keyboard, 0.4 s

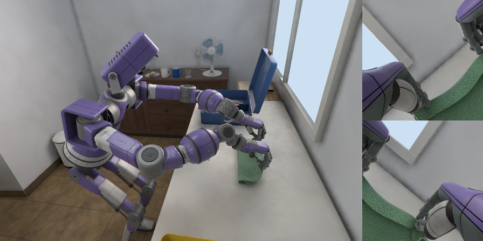R 289 598 663, 31 95 -6, 95 -31 -7, 0, tips 19 44 122, 21 58 126, 4 49 122, -13 49 122. L 324 596 822, 31 95 -7, -89 31 34, 0, tips 11 -51 122, 21 -45 124, 0 -54 127, -13 -47 122. Base. Camera 690, -4 49 87, 100 7 0

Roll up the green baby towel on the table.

R> d18 f33 s4 k1 l4 L> d18 f33 s4 k1 l4
